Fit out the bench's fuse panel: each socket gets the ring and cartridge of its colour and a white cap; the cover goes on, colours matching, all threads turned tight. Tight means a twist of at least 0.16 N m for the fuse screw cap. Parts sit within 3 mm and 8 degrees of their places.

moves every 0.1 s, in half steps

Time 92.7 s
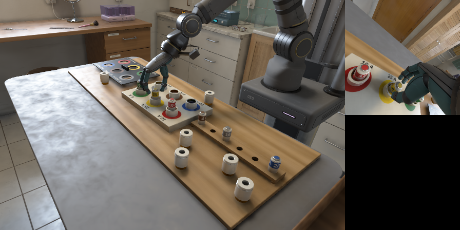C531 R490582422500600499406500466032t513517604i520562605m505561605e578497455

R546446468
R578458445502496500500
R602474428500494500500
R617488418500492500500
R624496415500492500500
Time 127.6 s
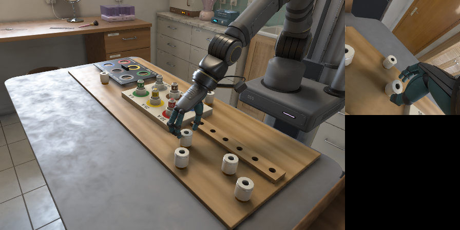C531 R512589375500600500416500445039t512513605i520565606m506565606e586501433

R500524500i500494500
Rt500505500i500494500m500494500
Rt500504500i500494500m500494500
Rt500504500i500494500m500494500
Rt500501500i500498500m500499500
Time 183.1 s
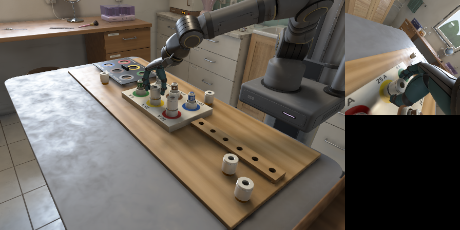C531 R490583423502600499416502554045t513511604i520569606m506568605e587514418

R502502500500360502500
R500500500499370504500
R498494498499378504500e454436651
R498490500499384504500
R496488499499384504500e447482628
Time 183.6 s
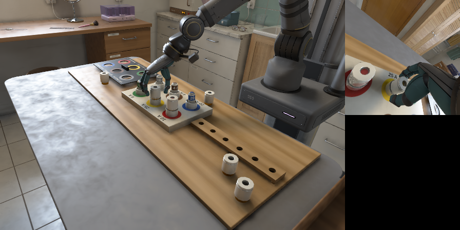C531 R491584422502600501404502473045t513510604i520569606m506568605e581498444

R496488499498374504500e439504613
R494490499496360503500
R494492499494350501500
R494492499494344501500
R496494501494342499500
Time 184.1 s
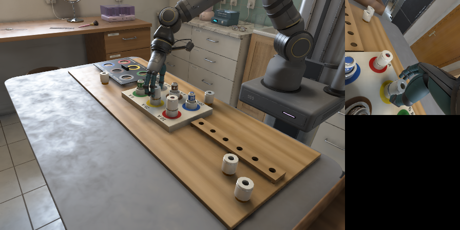C531 R490583422500600502464502407045t513510604i520569606m506568605e568502461

R498498504494346499500t500504500i500497500m500497500
R499500506496360498500t500506500i500495500m500495500
R499502506498384498500m500495500
R501502506500424498500t500504500i500494500m500495500
R501502504t500504500i500494500m500495500
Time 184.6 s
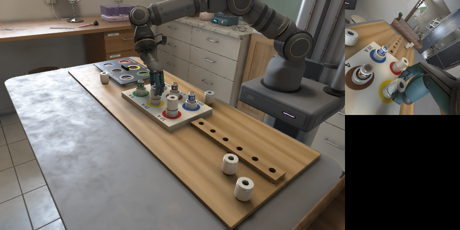C531 R490583422500600500543500409033t513516604i520562606m506562605e552521461

R502500502500484500500i500494500m500495500
Rt500503500i500494500m500495500
Rt500499500i500498500m500499500
Rt500507499i499495499m499497499
R500500502500508500500t501515497i499493498m499494498
R498500500500532500500t501520495i499490497m499491497
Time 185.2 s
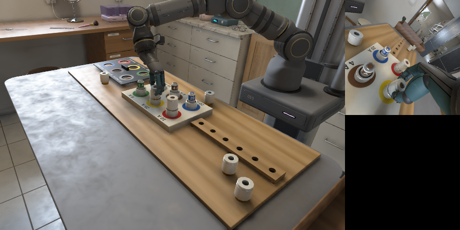C531 R490583422500600500546500411027t513518604i520558606m505559605e551523461

R498500500500562500500t501518495m500491497
R498500498500598500500t502519495i499489497m500489496
R498500500500624500500
R500500500500640500500
R500500502500648500500t501519495m499491497
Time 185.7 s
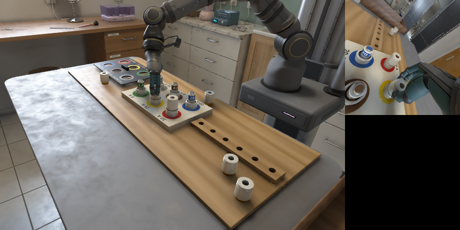C531 R490583422500600500488500401026t513519604i521557605m506558605e561508464

R500500502500650500500
R500502502500648500500
R499502504500638500500
R502502502500626502500
R500502502500612502500
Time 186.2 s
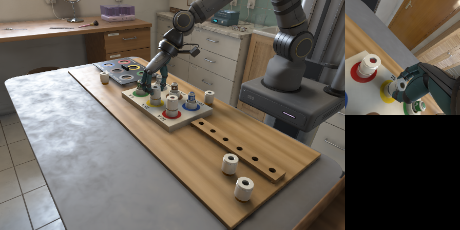C531 R490583422501600501412502452026t512520604i521557605m505559605e577497454

R500502502500602502500e556516374
R500500502500592502500
R500500500502588502500
R500500500504586502500
R500498500504586501500
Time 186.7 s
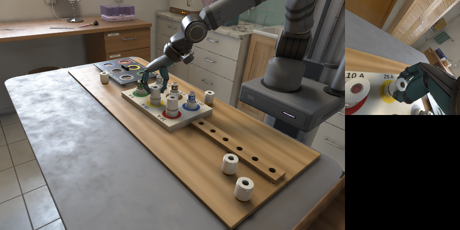C531 R490583422501600498401501513025t511520604i522557605m505559605e586502431

R500498500504586501500t505518495i497489497m500489496
R500500502504586501500
R502500502504578501500
R502500502504562501500t509518495
R500498502500498500500
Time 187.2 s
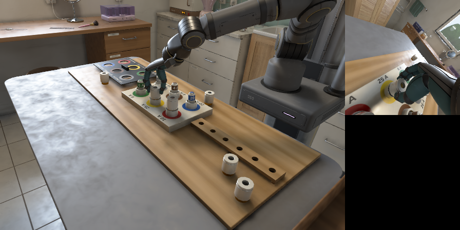C531 R490583422499600499421500561025t507520604i522557605m505559605e588515416

Rt512518495i497489497
hold
hold
hold
R500500500502500498500t509517495i497490497m500490497
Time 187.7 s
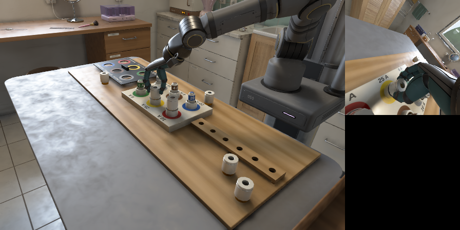C531 R490583422499600498415500553025t510520604i521557605m505559605e588513418

R500500500504500499500t504508499i498495499m500496499
R500498500t500499500i500501500m500501500
Rt500499500
Rt500498500i500502500m500501500
Rt500498500i500502500m500502500
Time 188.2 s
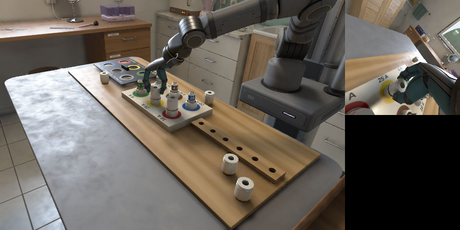C531 R490583422500600500415500553030t509517604i522559606m505561606e588513418

Rt500496500i500504500m500504500
Rt502494500i499509499m500507499
Rt503496500i499507499m500504499
Ri499504500m500502500
R500496500t502498500i499502500m500501500
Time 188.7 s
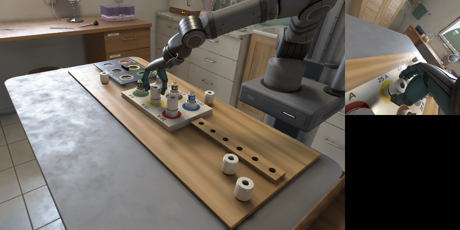C531 R490583422500600500415500553042t512512604i521567605m505567605e588513418

R500482500
R502464496500498500500m500501500
R518448472500488500500
R538442442500478500500
R562454409500466500500
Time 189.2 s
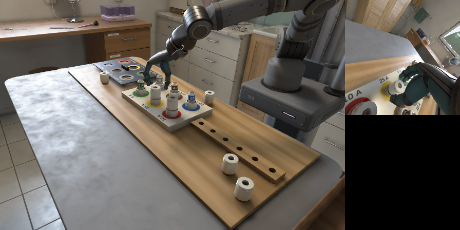C531 R493575417500600500412500547044t513511604i520568605m505568605e591510419

R577472387500460500500
R587488374500456500500
R589496368500454500500
R592500367500454498500
R592502365500454498500
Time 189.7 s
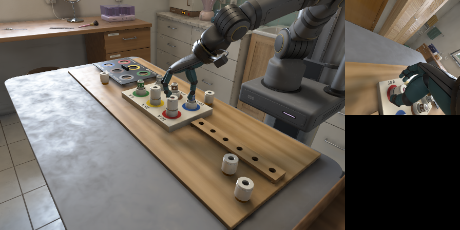C531 R509573393500600500402500520044t513511604i520568605m505568605e604506420

R592502365500454498500
R592502365498454500500
R592502367498454500500
R592504367498454500500
R589512370500454500500
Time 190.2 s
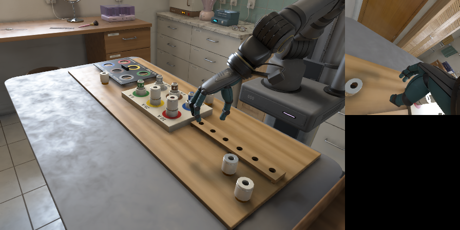C531 R527574367500600500401500490044t513511604i520568605m505568605e611506420

R582522381500458500500
R562534409500466498500
R540540443498476498500
R518532472498486498500
hold
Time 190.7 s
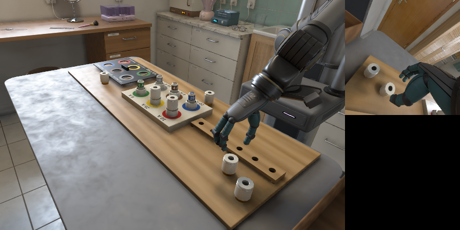C531 R537580352500600500404500471044t513511604i520568605m505568605e612509417

R500508498
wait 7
R498498502
hold
hold
R496510501t500503500i500499500m500499500
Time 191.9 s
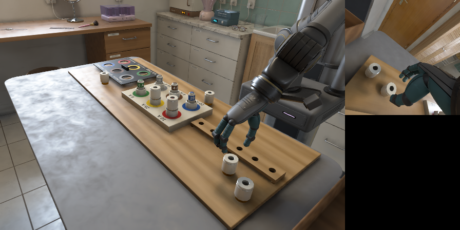C531 R537580352500600500404500470044t513511604i520568605m505568605e612509417

R494520501t500509500i500496500m500496500e503512490
R494534501t500501500i500499500m500499500
R494542499
R496546499
R496544501t500502500i500497500m500497500
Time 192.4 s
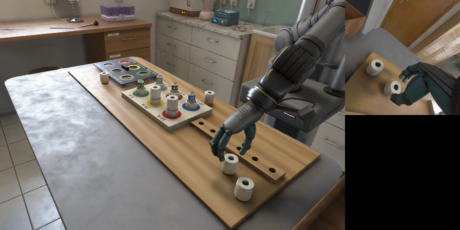C531 R536587352500600500404500470041t513513604i520567605m505566605e612512414

R498534502t500504500i500495500m500495500
R498524502
Rt500504500i500495500m500495500
Rt500504500i500496500m500495500
Ri500496500m500495500
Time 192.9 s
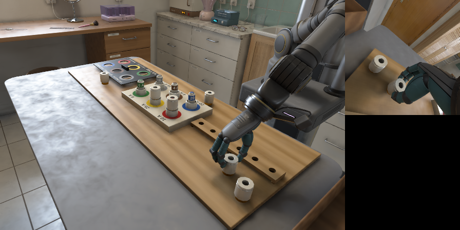C531 R536591352500600500404500470029t513517604i520560605m505559605e612514413

Rt500499500i500501500m500495500
Rt500504499i500498499m500499499
Rt501512498i499495499m500496498
Rt501515497i499494499m500496498
Rt501511498i499495500
R500496502500498500500t501512497i499494499m500495498
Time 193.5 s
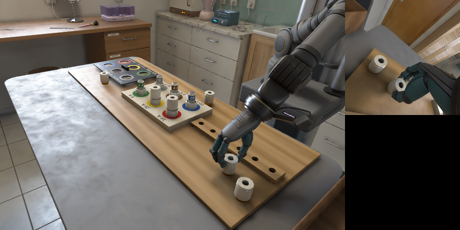C531 R536591352500600500404500470027t513519604i520559605m505558605e612514413

R497482508500490500500m500494498
R492464519500478500500t501514497i499492498m500493498
R479448552500454500500
R467444586500432500500t501515497
R460448608498418500500m500493498
